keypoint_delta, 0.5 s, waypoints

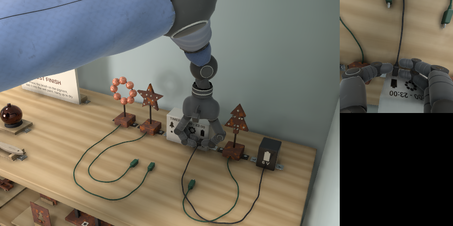R 99 611 879, 0 100 0, -94 0 35, 12, tips 0 -19 158, 15 15 158, -15 16 159. Base. Camera 646, 1 49 87, 100 -1 0

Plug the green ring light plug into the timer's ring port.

R491479492529501490468500513t500484501i500518502m500516501 B500500500
